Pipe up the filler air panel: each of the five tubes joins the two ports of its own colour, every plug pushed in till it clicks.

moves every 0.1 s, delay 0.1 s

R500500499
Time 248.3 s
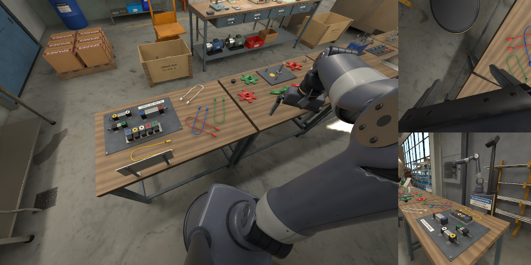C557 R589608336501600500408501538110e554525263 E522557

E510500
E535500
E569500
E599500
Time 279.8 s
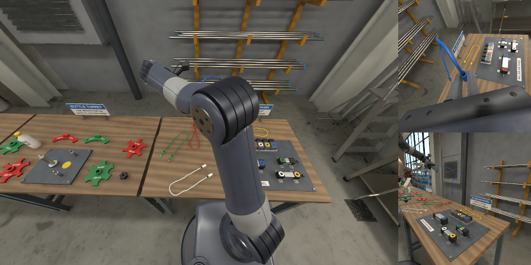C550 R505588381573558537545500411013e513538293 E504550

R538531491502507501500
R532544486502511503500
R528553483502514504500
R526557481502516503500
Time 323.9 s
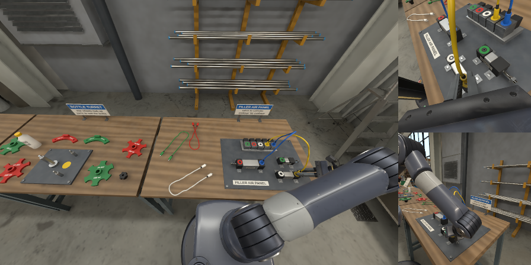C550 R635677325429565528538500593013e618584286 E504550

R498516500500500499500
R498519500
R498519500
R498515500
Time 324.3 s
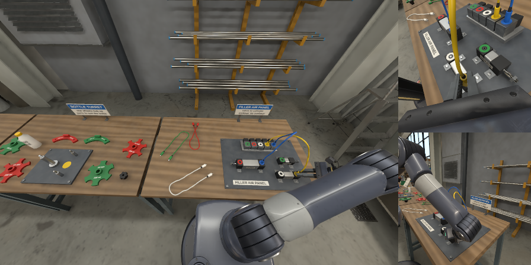C550 R636679325429564529537499593013e620585286 E504550

R498511500
R498506500
R498503500
R499501500
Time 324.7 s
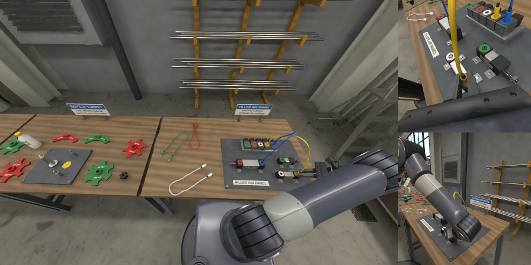C550 R636679325429564529538500593013e619584286 E504550

R499500500
hold
hold
R499500500500500500513
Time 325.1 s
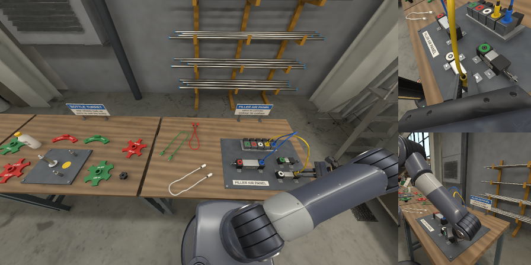C550 R635679325430565528537500593013e618584286 E504550

hold
hold
hold
R502496498
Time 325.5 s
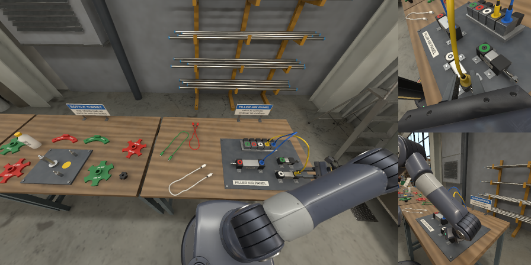C550 R635679325429565528537500593026e618584286 E504550

R507489496
R512481487501498500500
R514473475503494500500
R509470462506490501500
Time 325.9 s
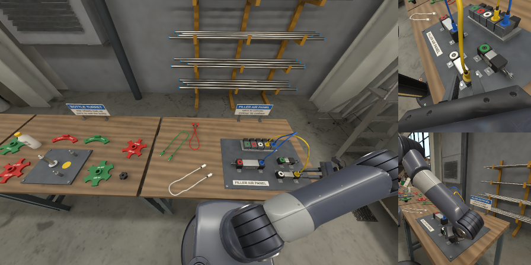C550 R640671319428564527534498594026e619582282 E504550

R499471451509486502500
R485473449511483503500
R470473455512482503500
R457473465512481503500
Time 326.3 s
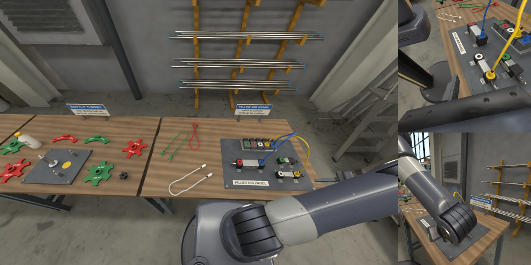C550 R634659298421558519511484598026e616573273 E504550

R449473477513481503500
R444475488514480503500
R442477496514479503500
R440478502514478504500
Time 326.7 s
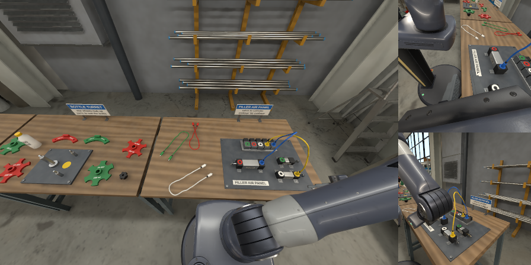C550 R611648292415552506484464592026e605557273 E504550

R440480505515477504500
R441482508515477504500
R441483510516476504500
R442484512516476505500
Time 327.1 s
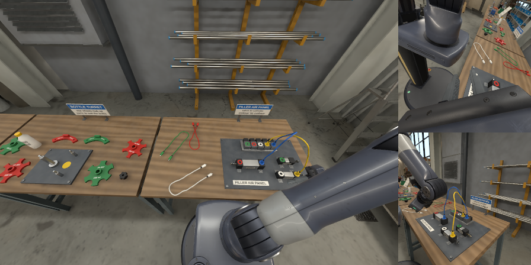C550 R586640294413548487458443571026e591546280 E504550

R441486513517476505500
R442488514517476506500
R442489515517476506500
R443491517517476507500
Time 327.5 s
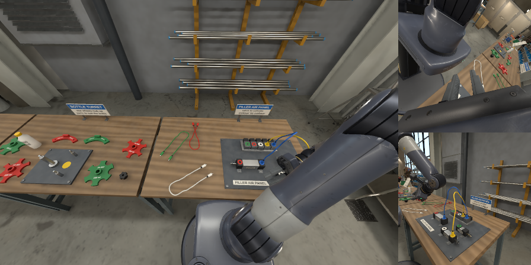C550 R561635300418547467444425535026e574538287 E504550

R443492518518475508500
R445494519518475508500
R444496520518476509500
R444499521517476510500
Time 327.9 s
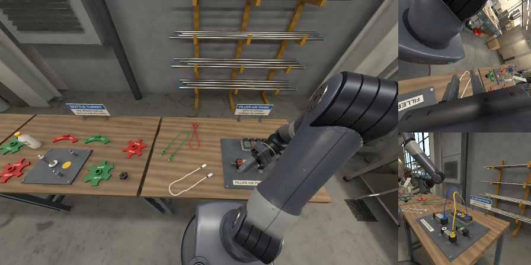C550 R537632308428548450448415492026e558536294 E504550

R445501522517476510500
R446503522517476511500
R445505524518476512500
R446508525517477513500
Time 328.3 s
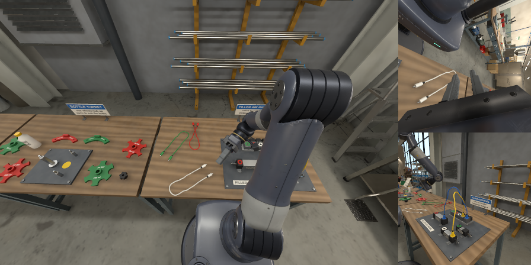C550 R514633318441552438472415455026e544538302 E504550

R446510526517477514500
R448513526517478515500
R448515527517478515500
R449517527516478515500
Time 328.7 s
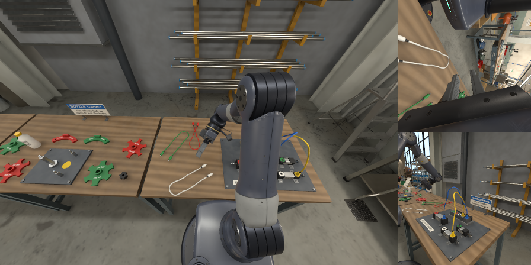C550 R492638330453557432510427432026e530545312 E504550

R449519528516478516500
R450521528515480516500
R451523528515480516500
R452525528515481516500
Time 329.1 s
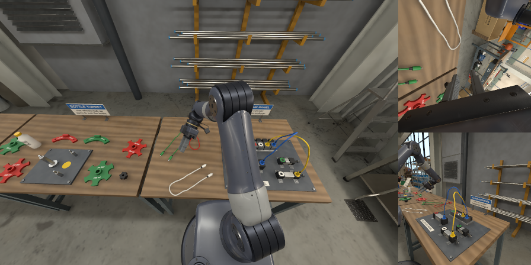C550 R471647342461562431548450428026e516557321 E504550

R452527529515481516500
R454529528515482516500
R454532528515482516500
R458532527514484515500
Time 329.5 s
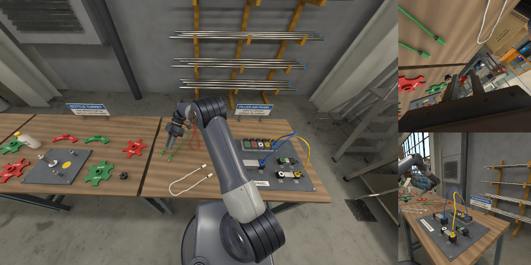C550 R450659355466568435576479439026e503576329 E504550

R464531523512486514500
R472528517509489511500
R483522509505495506500
R491514504
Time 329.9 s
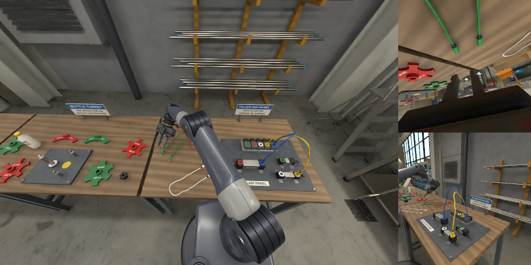C550 R439671363466570438587499451026e497594333 E504550

R497505501501500501500
hold
hold
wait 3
R502499499
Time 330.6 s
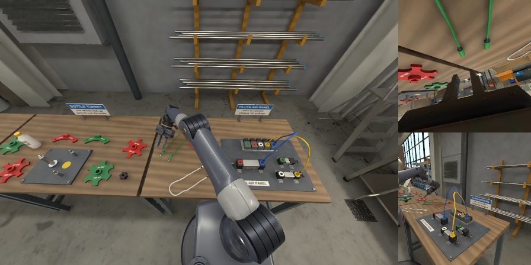C550 R438673364465571438587500451026e496595333 E504550

hold
R502499499
hold
hold
R501505498500500500506
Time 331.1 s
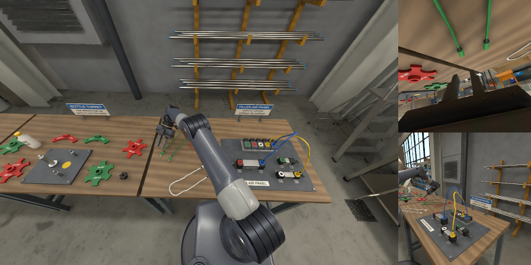C550 R438673364465571438587500451026e496595333 E504550

R500512496
R500519495
R501522495
R501522496
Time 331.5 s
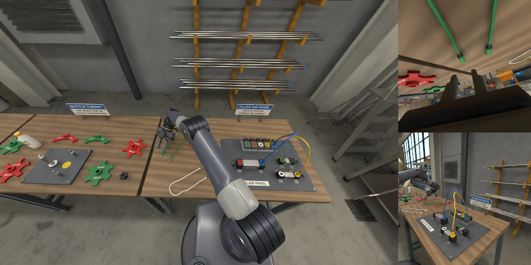C550 R438681362465571438587500451032e496599334 E504550

R501519497
R500517498
R500514499
R501509499
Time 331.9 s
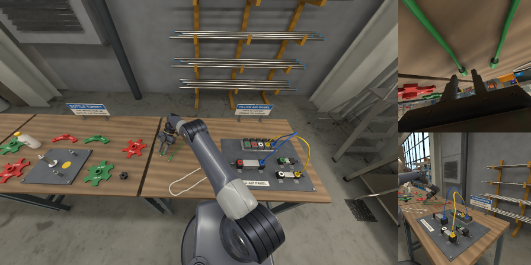C550 R438688362465571438587500451032e495605335 E504550

R501505499
R501502499
hold
R501502499501500500500
